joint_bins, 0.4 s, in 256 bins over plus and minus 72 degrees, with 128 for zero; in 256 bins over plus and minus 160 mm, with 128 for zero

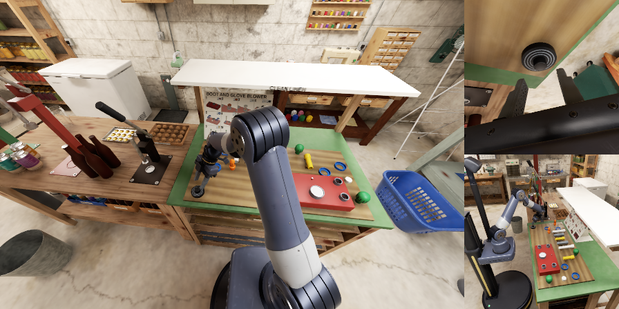R joints -33 48 79 33 64 61, 401 357 84, -35 36 -86, -71 -70 0, 46. Torso joints 518. Base. Camera 20 163 703, 68 8 -73, 11 -99 0

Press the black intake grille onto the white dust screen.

125 134 130 131 120 125 107 128 128 128 128
